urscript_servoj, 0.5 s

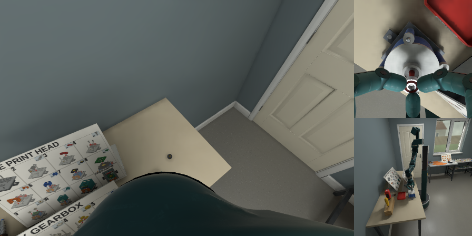R joints -95 52 44 21 -62 148, -15 605 113, -2 -2 -100, 55 -83 1, 16, tips 0 -18 136, 13 7 136, -14 8 137. Torso joints 752. Base. Camera 100 -16 785, 55 -13 -82, -23 -97 0
servoj([-1.6653, 0.9021, 0.7738, 0.3652, -1.0832, 2.5890])
rq_move(228)
set_thumb([0.000, -0.018, 0.136])
set_index([0.013, 0.007, 0.136])
set_middle([-0.014, 0.008, 0.137])
set_torso([0.752])
set_base([0.000, 0.000, 0.0000])

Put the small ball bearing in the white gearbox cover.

servoj([-1.6689, 0.9078, 0.7387, 0.3599, -1.0579, 2.5813])
rq_move(254)
set_thumb([0.000, -0.015, 0.135])
set_index([0.011, 0.003, 0.134])
set_middle([-0.011, 0.004, 0.134])
set_base([0.000, 0.000, 0.0002])
